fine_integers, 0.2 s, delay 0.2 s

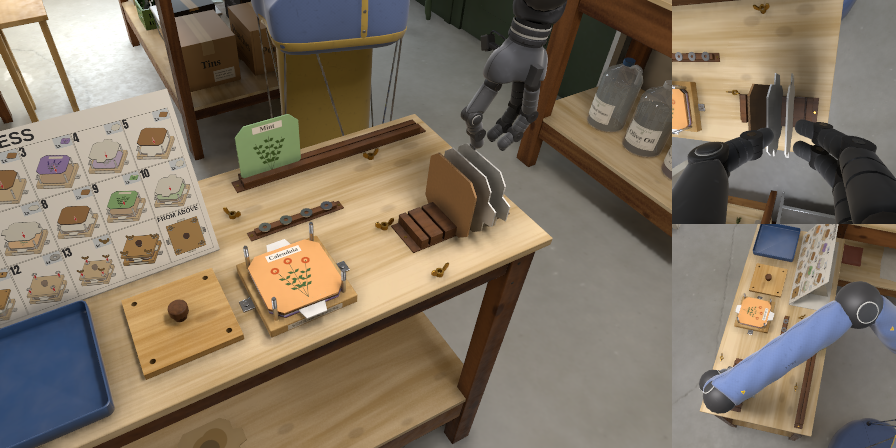R 829 123 1045, 4 -16 -99, -25 95 -17, 26, tips 0 -25 177, 15 23 178, -15 23 178. Base. Camera 1571 -301 1626, -70 14 -70, 20 98 0
82867,12336,104468,-3956,30862,-2579,2574,0,-2492,17660,1517,2342,17812,-1517,2322,17762,0,0,0

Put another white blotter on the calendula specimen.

82912,12243,102514,-3964,30861,-2582,1213,0,-1734,17661,1517,1613,17817,-1517,1660,17764,4,-5,-2
